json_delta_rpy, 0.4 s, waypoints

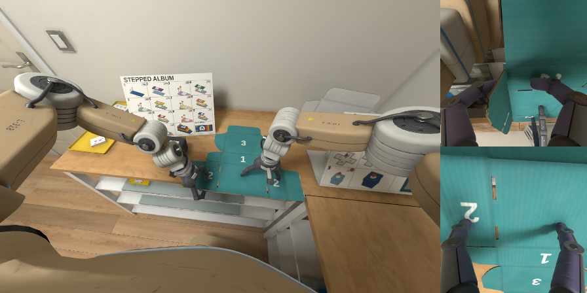R 424 -87 15, 7 1 -100, -9 100 0, 126, tips 0 -75 146, 0 75 146. L 331 125 9, 5 -42 -91, 100 10 1, 41, tips 0 32 130, 0 -26 129. Base. Head 12 50. Camera 94 18 575, 63 13 -77, 21 -98 0

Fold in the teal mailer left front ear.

{"right": {"position": {"x": -1.1, "y": -0.6, "z": -8.8}, "rotation": {"roll": 0.0, "pitch": 0.0, "yaw": 0.5}, "grip": 0.94, "thumb": {"thumb_x": 0.0, "thumb_y": 5.0, "thumb_z": 3.0}, "index": {"index_x": 0.0, "index_y": -7.0, "index_z": 3.0}}, "left": {"position": {"x": 48.1, "y": -5.1, "z": 8.9}, "rotation": {"roll": 0.2, "pitch": 1.1, "yaw": 0.0}, "grip": 0.37, "thumb": {"thumb_x": 0.0, "thumb_y": 0.8, "thumb_z": 0.4}, "index": {"index_x": 0.0, "index_y": -5.9, "index_z": 1.0}}, "base": {"forward": -0.2, "left": -0.1, "turn_left": 0.0}}
